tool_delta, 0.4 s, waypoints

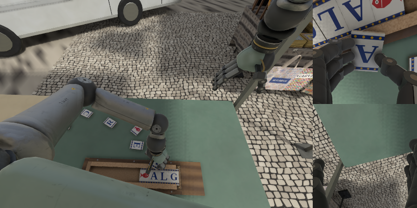R 285 356 346, 0 100 0, -97 0 24, 126, tips 0 -75 145, 23 74 147, 0 74 147, -23 74 147. L 0 745 200, 0 100 -1, -89 1 46, 30, tips 0 24 145, 23 -24 146, 0 -24 147, -23 -24 146. Base. Head 14 53. Camera 809, 0 80 60, 100 0 0

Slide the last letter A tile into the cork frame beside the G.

R500499500500500500500 L493385502500500462485t500484494i500508497m500509498r500509498 B500500500 E499500
